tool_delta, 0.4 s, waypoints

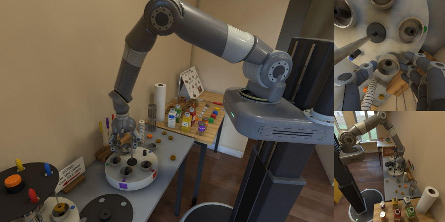R -180 570 754, 2 100 9, -100 3 -5, 50, tips 0 -41 177, 30 43 178, 0 33 178, -30 43 178. Base. Camera 677, 2 44 90, 100 -5 0

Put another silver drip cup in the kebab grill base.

R503501522500500500486t500507499i500500500m500491498r500500500 B501500500
